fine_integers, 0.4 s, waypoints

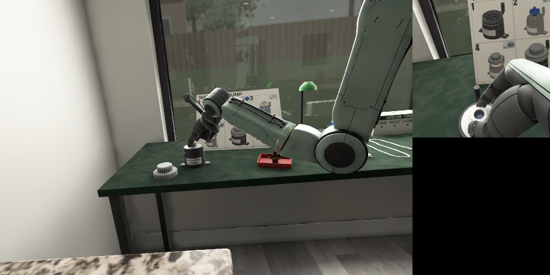R 669 -30 879, 62 18 -76, 27 -96 -1, 12, tips 20 35 149, 21 77 150, 9 54 76, -13 52 67. Base. Camera 83 564 1104, 63 -73 -25, -77 -63 -9
66855,-3015,87908,-28263,-3741,-10430,1183,1955,3465,14854,2104,7735,15020,850,5382,7568,-1345,5209,6747,0,0,0

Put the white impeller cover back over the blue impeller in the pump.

66852,-3044,87847,-28288,-3740,-10412,1971,1963,2766,14879,2001,8412,15047,851,5305,7632,-1345,5209,6847,-15,0,-2
